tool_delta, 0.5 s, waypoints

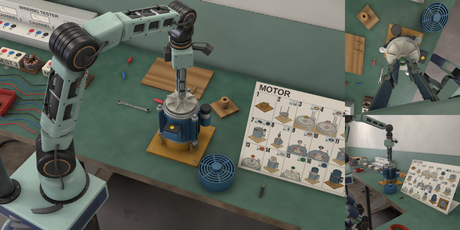R 4 1103 1159, -1 100 0, 13 0 -99, 21. Camera 1358, -2 73 69, 100 2 0

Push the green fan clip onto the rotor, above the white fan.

R500501512500500500492
